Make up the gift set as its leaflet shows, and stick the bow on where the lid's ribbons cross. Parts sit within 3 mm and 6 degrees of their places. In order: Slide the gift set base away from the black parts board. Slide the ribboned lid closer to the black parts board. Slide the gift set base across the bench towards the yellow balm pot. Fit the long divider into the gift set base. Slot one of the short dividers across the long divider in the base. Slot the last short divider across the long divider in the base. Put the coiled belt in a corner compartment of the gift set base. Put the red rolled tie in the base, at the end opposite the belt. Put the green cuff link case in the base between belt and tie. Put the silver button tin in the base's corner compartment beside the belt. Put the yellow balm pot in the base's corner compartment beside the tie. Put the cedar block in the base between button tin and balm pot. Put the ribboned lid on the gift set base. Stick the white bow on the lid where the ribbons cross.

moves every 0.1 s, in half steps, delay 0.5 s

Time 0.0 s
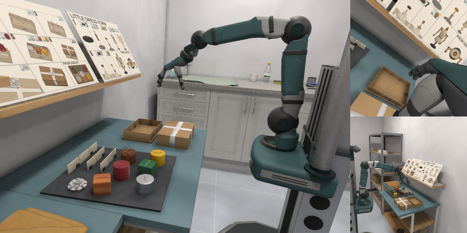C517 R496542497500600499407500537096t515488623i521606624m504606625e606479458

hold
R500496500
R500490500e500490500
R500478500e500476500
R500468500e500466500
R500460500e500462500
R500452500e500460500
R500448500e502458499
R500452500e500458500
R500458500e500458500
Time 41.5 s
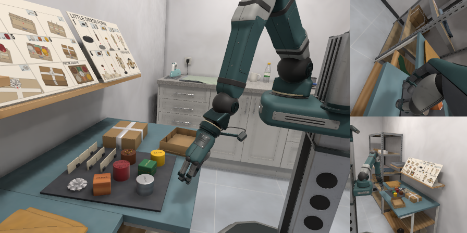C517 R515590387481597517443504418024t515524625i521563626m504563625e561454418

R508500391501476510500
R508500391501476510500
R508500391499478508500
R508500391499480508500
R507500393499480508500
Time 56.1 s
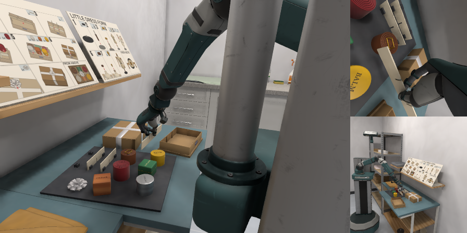C517 R480586457529585545405520523000t518539624i523552622m503548619e529473377

R501500502 B553499476
B548499479
B537499483
R497498497 B521500491
hold
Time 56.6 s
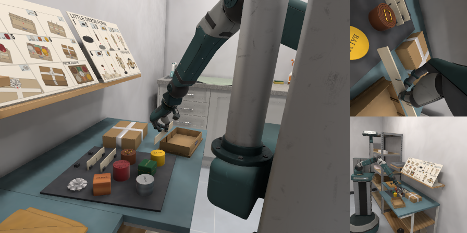C517 R495586473531585544406520528000t518539624i523552622m503548619e538473388

hold
R502500499
hold
hold
hold
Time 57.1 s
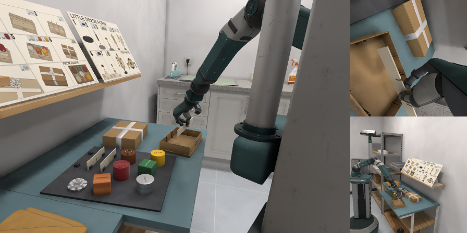C517 R516586492533585542408520533000t518539624i523552622m503548619e556473408

R491506489491496495500
R485516482483494489500
R483524483483494489500
R488526489488494492500
R495522494493496495500
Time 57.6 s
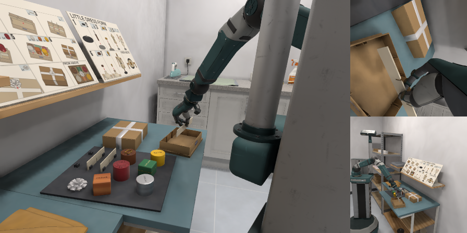C517 R515586492533585542408520533000t518539624i523552622m503548619e556473408

R497516497
R497510500
R501506502
R503504503
R503502503
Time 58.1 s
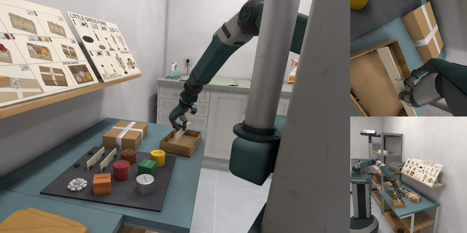C517 R512591488538586534408531526000t518539624i523552622m503548619e553477409

R501502502
R501504502503500503500
R502506499505500503500
R502508496505500503500
R502512496505500503500
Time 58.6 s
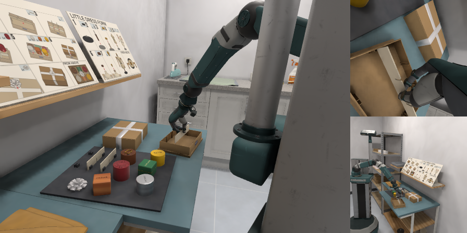C517 R512594488538586533408531526000t518539624i523552622m503548619e552480409

R500518497505500503500
R500522497
R500522497
R500518500
R500516500
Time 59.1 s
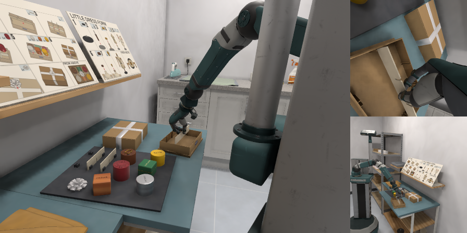C517 R512595488537586536408528527000t518539624i523552622m503548619e552480410

R500514500
R500510500
hold
hold
hold
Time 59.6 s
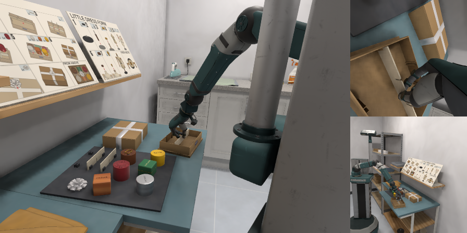C517 R512600488536585538408527527000t518539624i523552622m503548619e552483411

hold
Rt498493499i500505500m497509505
Rt498495499
Rt499495499i500505500m498510505
R500500500t499495500i500507501m499509503
Rt499498501i499503502m501504502
Rt499500501i499499501m502501501
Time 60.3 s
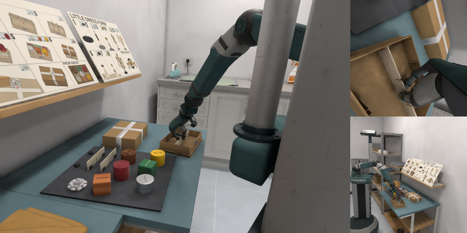C517 R512602488536585538408527527000t518539624i523552622m503548618e552484411

hold
Rt499502500i499499501m502499500
Rm502499500
hold
Ri500501501
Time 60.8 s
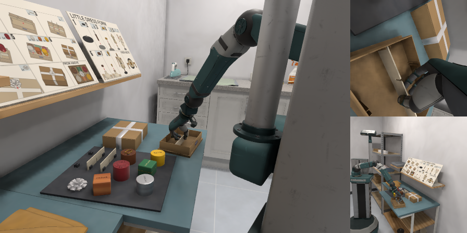C517 R512602488536585538408527527013t516532624i522560624m501561625e552484411

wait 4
R503500500
hold
hold
hold
R496476498500504503500t500492500i500508500m500508500
R490450498499506506500
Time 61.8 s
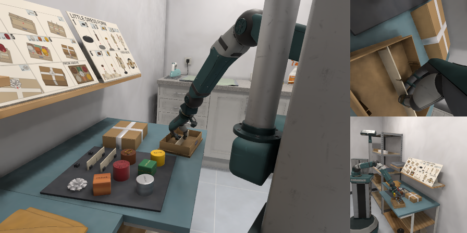C517 R512602488536585538408527527010t515534624i521560626m504559625e552484411

R476436494501508510500i500506500
R461436488500508513500
R443448482502508514500
R427464478500506516500
R413480474501506517500
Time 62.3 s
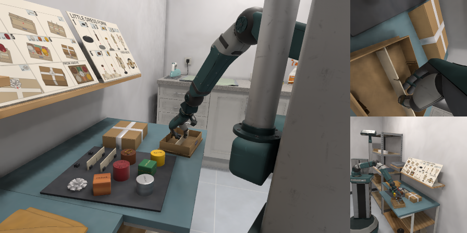C517 R512599488535586537408525529017t515531624i521563626m504563625e552483411

R403492471501504520500
R401502468503502519500
R406506469503498516500
R425512476502496512500
R449516483
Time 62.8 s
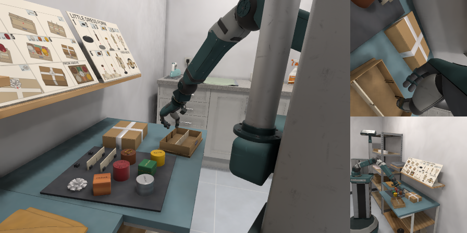C517 R498586484527590536407514535025t515526624i521567626m504567625e549474405

R473512489500498503500
R491504495
hold
hold
B500500501
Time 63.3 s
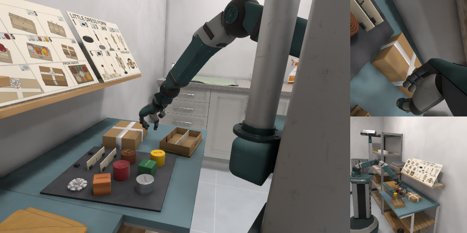C517 R475588477515592537406501535025t515526624i521567626m504567625e540480401

B498500510
B495500526
R497498497 B491500544
R496498495 B489499558
B487499566
R500500500 B487499566
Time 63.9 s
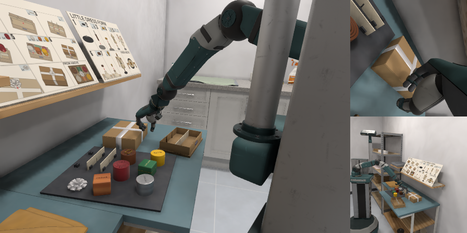C517 R472589476514592537406500535025t515526624i521567626m504567625e539482400

B488499560
B490499550
B493500535
R501500502 B497500516
R504500505
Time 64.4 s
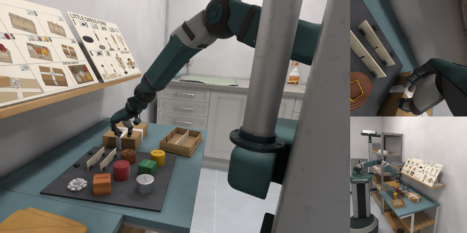C517 R447589452508592538402500519025t515526624i521567626m504567625e525482388

hold
hold
hold
hold
hold
